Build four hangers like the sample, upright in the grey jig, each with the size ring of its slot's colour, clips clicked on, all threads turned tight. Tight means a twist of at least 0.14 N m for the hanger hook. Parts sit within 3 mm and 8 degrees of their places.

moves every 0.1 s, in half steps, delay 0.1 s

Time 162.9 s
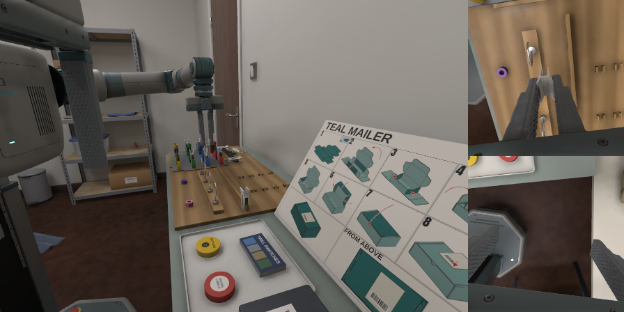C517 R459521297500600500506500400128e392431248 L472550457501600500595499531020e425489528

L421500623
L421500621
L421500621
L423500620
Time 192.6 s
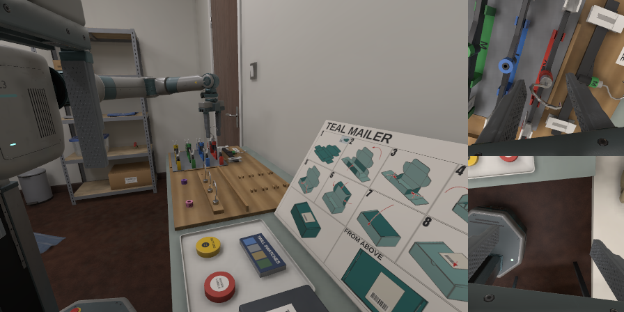C517 R459521297500600500506500400128e392431249 L472558530500600500564500577056e389495550

L497498497500366500500
L497498497500366500500
L498498498500366498500
Re502500502 L500496498500364498500e504496499
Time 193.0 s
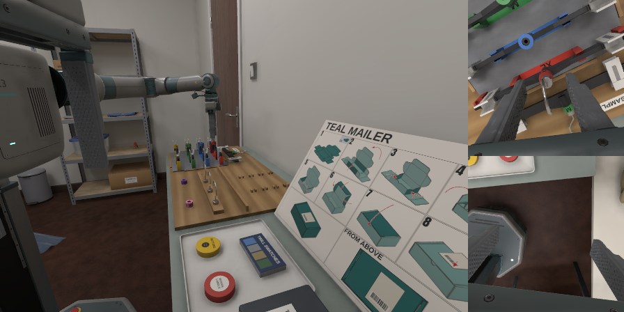C517 R459521297500600500506500400128e392431249 L472558530500600500492500600056e389495550

L500496498500364500500
L500496498500364500500
L500498498500366500500
L500498498500366500500
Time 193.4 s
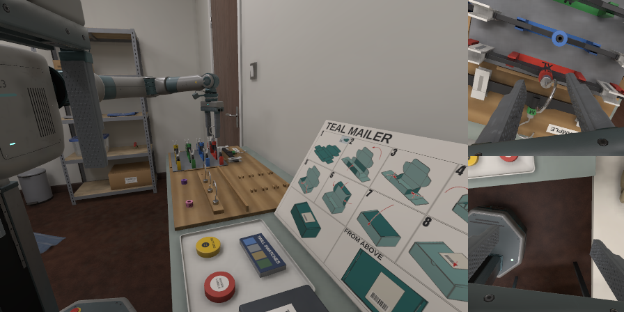C517 R459521297500600500506500400128e392431249 L472558530500600500424500565056e389494550

Re503500503 L500498498500366500500e504498499
L498498498500366500500
L498498500500366500500
L500498500500370498500
